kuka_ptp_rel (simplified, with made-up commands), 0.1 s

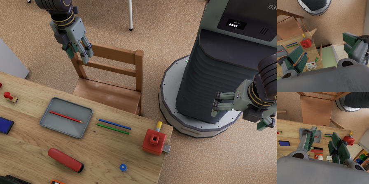R joints 32 110 -22 106 115 -91 15, 426 -539 299, 8 12 -99, 11 99 12, 49. L joints 126 20 -102 90 -57 92 -113, 507 -10 360, 0 0 -100, 0 100 0, 112. Torso joints 252. Camera 794 -199 987, -39 -13 -91, -32 95 0

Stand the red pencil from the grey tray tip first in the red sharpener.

R: PTP_REL {A1 0.66, A2 -1.51, A3 -3.72, A4 -2.81, A5 2.94, A6 3.64, A7 1.50}
R: GRIP(28.1)
